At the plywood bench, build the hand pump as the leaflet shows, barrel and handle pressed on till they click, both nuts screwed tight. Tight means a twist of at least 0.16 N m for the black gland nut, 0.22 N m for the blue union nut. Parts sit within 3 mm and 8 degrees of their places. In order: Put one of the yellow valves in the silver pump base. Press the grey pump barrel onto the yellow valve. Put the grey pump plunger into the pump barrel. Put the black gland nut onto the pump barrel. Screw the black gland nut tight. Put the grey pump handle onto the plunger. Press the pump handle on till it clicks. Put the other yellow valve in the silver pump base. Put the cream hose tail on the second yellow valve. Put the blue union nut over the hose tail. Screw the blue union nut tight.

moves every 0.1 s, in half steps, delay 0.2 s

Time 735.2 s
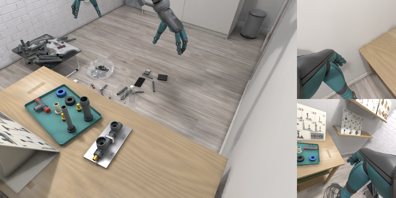C545 R431613500501600490401500485096t515488623i521606624m504606625r487607622e425578594 L524610431492600496415496552096t515512623i521394624m504394625r487393622e590538470

hold
L493504521503502499500
L480510550508506497500
L472514573511510494500
L470514578511512494500
L478510560508508497500
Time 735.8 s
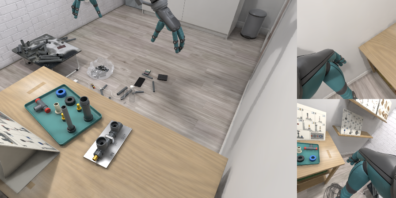C545 R431613500501600490401500485096t515488623i521606624m504606625r487607622e425578594 L522612438494600499416495554096t515512623i521394624m504394625r487393622e589539471

L490504528505504498500
hold
hold
hold
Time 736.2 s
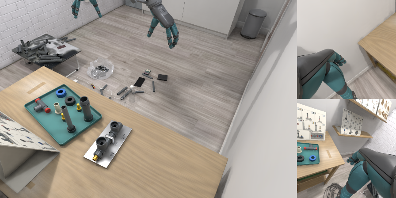C545 R431613500501600490401500485096t515488623i521606624m504606625r487607622e425578594 L518613448496600504419494558096t515512623i521394624m504394625r487393622e585539472

B501500503
B504500511
B508500522
B512500533
B515499543
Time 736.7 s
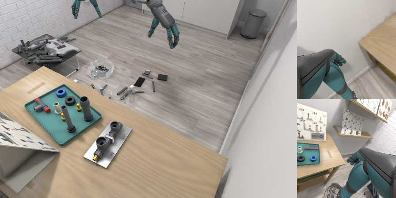C545 R432613498501600490401500484096t515488623i521606624m504606625r487607622e425578592 L519613448496600505418494557096t515512623i521394624m504394625r487393622e586539471

B519499553
B523498561
B525496568
B527495573
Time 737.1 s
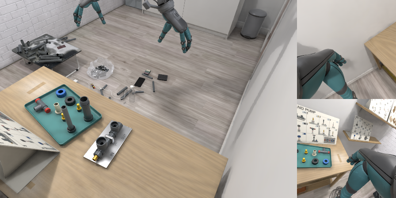C545 R440613478502600491404500472096t515488623i521606624m504606625r487607622e422578570 L533613438496600504412494547096t515512623i521394624m504394625r487393622e597539470

B529494578
B530491581
B529489582
B529488581
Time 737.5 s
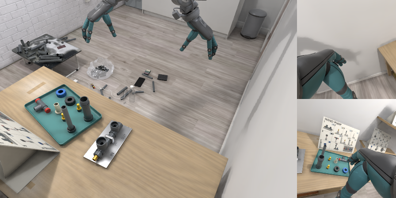C545 R458613445504600491412500453096t515488623i521606624m504606625r487607622e421578531 L557613426495600503404494527096t515512623i521394624m504394625r487393622e613539470

B527487579
B525486575
B522486570
B519486563
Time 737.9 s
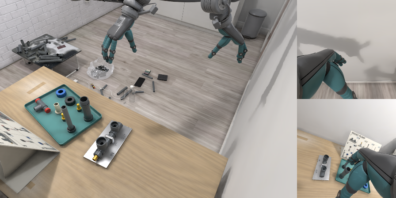C545 R484613415506600493426500433096t515488623i521606624m504606625r487607622e426578490 L584613419494600502400494503096t515512623i521394624m504394625r487393622e628539476

B515487556
B512488547
B509491537
B507494526
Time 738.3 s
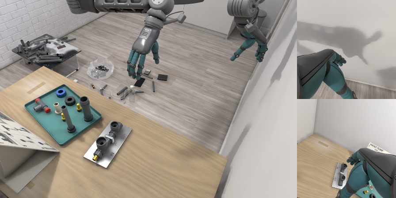C545 R506613397507600494440500420096t515488623i521606624m504606625r487607622e436578459 L605613420494600501401494485096t515512623i521394624m504394625r487393622e636539484

B504496515
hold
hold
hold
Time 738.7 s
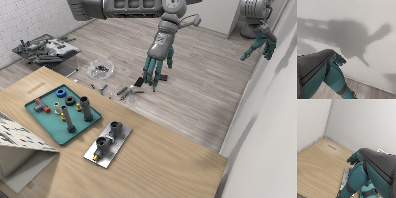C545 R517613390508600494447500415096t515488623i521606624m504606625r487607622e442578447 L613613422494600500403494476096t515512623i521394624m504394625r487393622e639539489

hold
hold
hold
hold
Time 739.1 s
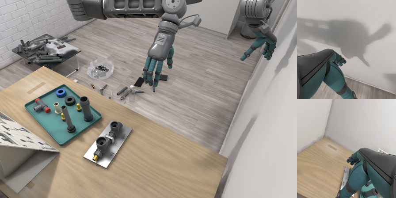C545 R517613391508600494447500415096t515488623i521606624m504606625r487607622e442578447 L613613422494600500403494476096t515512623i521394624m504394625r487393622e639539489

R504502502501500498500
R511506505503500493500
R520512509505500485500
R530516511508502477500
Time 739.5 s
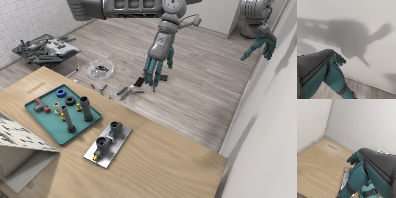C545 R518613391509599495447501415096t515488623i521606624m504606625r487607622e442578447 L613613422494600500403494476096t515512623i521394624m504394625r487393622e639539489

R538518517511502470500
R548518521514504464500
R554518526517506457500e499532508
R562514532522508451500
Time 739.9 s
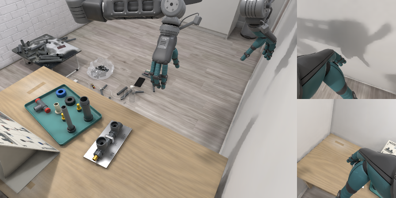C545 R525617394527596501447516417096t515488623i521606624m504606625r487607622e441581448 L613613422494600500403494476096t515512623i521394624m504394625r487393622e639539489

R567508536526512446500
R569500537531516439500
R569490537537520436500e495542517
R566476538543524432500e495548522
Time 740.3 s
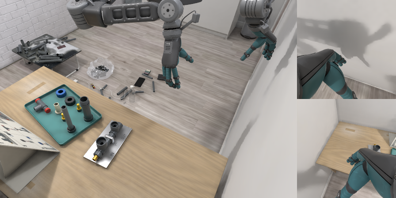C545 R540618402560579513453548426096t515488623i521606624m504606625r487607622e441587450 L613613422494600500403494476096t515512623i521394624m504394625r487393622e639539489

R562464534550530428500e490548526
R552450525555534426500e487546529
R537438514562536425500e487548534
R521428503568538421500e485548539
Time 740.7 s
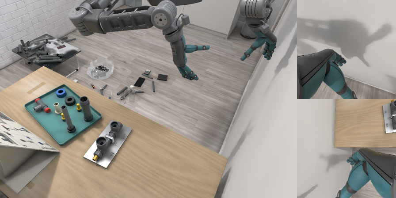C545 R555611409593534516476587456096t515488623i521606624m504606625r487607622e440596454 L613613422494600500403494476096t515512623i521394624m504394625r487393622e639539489

R501422487574542421500e481546544
R479418473580542419500e482546547
R462416461586540415500e486548551
R446416454594538411500e494552554
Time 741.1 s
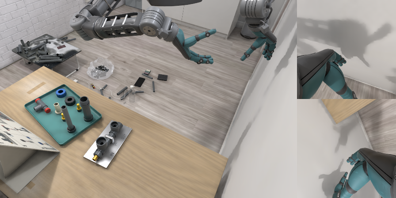C545 R559593408597476488524597506096t515488623i521606624m504606625r487607622e437606461 L613613422494600500403494476096t515512623i521394624m504394625r487393622e639539489

R428418450599534404500e500558559
R408432446605530398500e505562563
R384454442606528394500e508564571
R362480441603524390500e511562579
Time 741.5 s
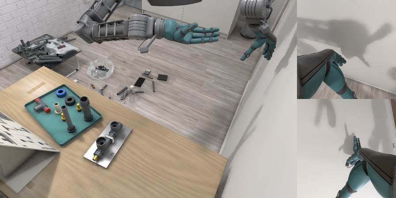C545 R544574396559450437581540543096t515488623i521606624m504606625r487607622e435616472 L613613422494600500403494476096t515512623i521394624m504394625r487393622e639539489

R343510445600522387500
R332542454594522386500
R327566467587524388500e513544593
R326586482580528389500e510534592
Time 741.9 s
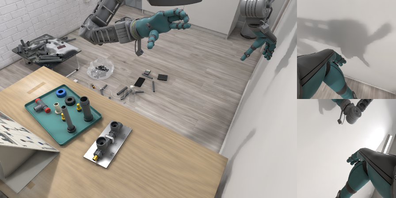C545 R513574382515486402579442521096t515488623i521606624m504606625r487607622e436628488 L613613422494600500403494476096t515512623i521394624m504394625r487393622e639539489

R331596502571530394500e507526593
R340604521562534399500e510520592
R350608538556536402500e508512591
R361606552549540410500e508504587
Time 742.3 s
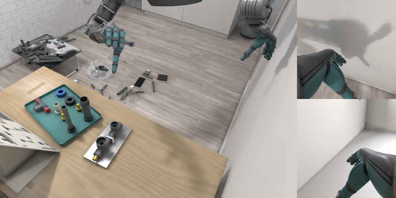C545 R476594380505536407512407465096t515488623i521606624m504606625r487607622e437634507 L613613422494600500403494476096t515512623i521394624m504394625r487393622e639539489

R373600564543542418500e507500582
R387590572537542427500e506494575
R403580575531540435500e504490570
R418568577527540444500e504488561
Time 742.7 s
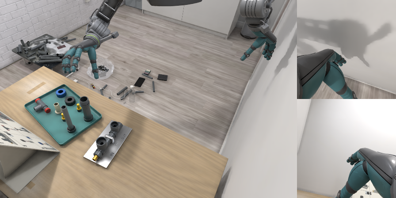C545 R448616392513561421445438443096t515488623i521606624m504606625r487607622e437635525 L613613422494600500403494476096t515512623i521394624m504394625r487393622e639539489

R430558574524538451500e504486554
R441548568520534461500e503486547
R452540560516530468500e502486540
R464530552513524475500e501488531
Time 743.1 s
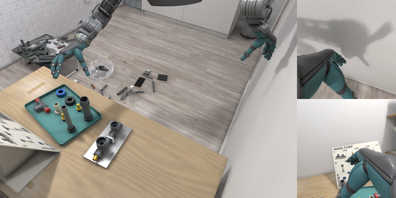C545 R431631408518568429413477456096t515488623i521606624m504606625r487607622e438632539 L613613422494600500403494476096t515512623i521394624m504394625r487393622e639539489

R473520541510518483500e500490524
R482514527506512487500e500492515
R490508513503508493500e499496506
R496502505
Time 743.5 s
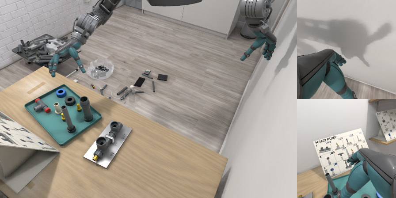C545 R424637419519571432405496469096t515488623i521606624m504606625r487607622e439630547 L613613423494600500403494476096t515512623i521394624m504394625r487393622e639539489

hold
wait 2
Ri499500500m500491500r500498500
Ri497500500m500470494r500475500
Ri495500500m501447474r501445484
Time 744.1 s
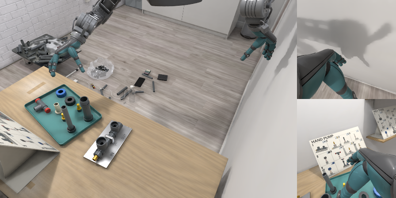C545 R423637420519571432404498472096t515488623i521606624m504606625r487607622e439629548 L613613422494600500403494476096t515512623i521394624m504394625r487393622e639539489

Ri495500500m502450454r502441459
Rm502471457r502462446
Rr501489464
Rr501499484
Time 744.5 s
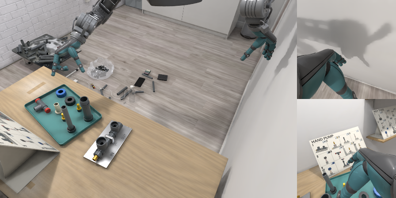C545 R423637420519571432404498471073t515488623i516605624m505547589r489545593e439629548 L613613422494600500403494476096t515512623i521394624m504394625r487393622e639539489

Rr501500496
hold
Rr500500499
hold
hold
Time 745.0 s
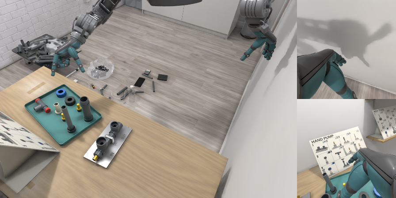C545 R423637420519571432404498471072t515488623i515605624m506544574r490540566e439629548 L613613422494600500403494476096t515512623i521394624m504394625r487393622e639539489

R504516502503508499500t500504502i500492502
R508534506505518498500t500512502i500482502
R514552508507526499500t500513501
R516562509507532499500t500512501i500489500e549536483
R516566509507534499500t500507500i500490500e553536480
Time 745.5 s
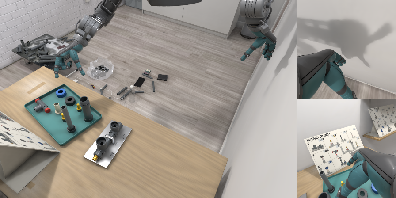C545 R424642420514573433402500480059t515494624i515592626m506544574r490540566e442632547 L613613422494600500403494476096t515512623i521394624m504394625r487393622e639539489

R515564506504534500500i500489500e538526479
R515566506503536499500t500502498i500489500e524518480
R515566506502536501500t500508499i500488499e512512477
R513564506502534501500t500511500i500494500e510512474
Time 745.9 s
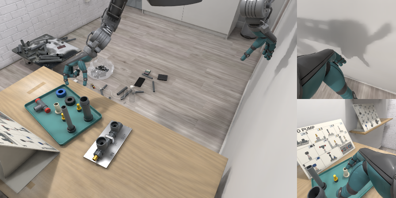C545 R427656422498575434400501504042t515504625i515579626m506544574r490540566e452639543 L613613422494600500403494476096t515512623i521394624m504394625r487393622e639539489

R510556502500530500500t500511500i500494500e516514474
R507544499498522499500t500511500i500496500e515514476
R505532498499516502500t500510500e508508482
R503516499499508502500t500503500i500495499e501504487
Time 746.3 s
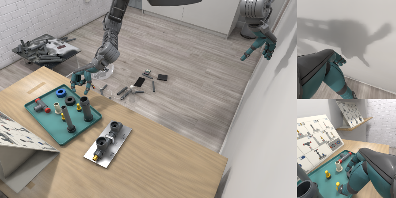C545 R428668423483575437404501527026t515516625i515570626m506544574r490540566e455641538 L613613422494600500403494476096t515512623i521394624m504394625r487393622e639539489

R500504500500504500500t501516497i503482495m500500498r500500498e500500496
Rt500504499i500496499m500499500r500500499
Rt501517496i502488496m500500498r500500498
Rt499496502i498511503m500500501r500500501
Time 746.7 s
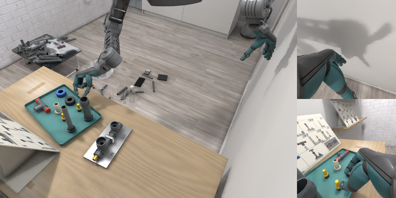C545 R429671423478575437406500533007t516528623i517557623m506544573r490540565e456642535 L613613422494600500403494476096t515512623i521394624m504394625r487393622e639539489

Rt499495502
Rt499492502
hold
hold
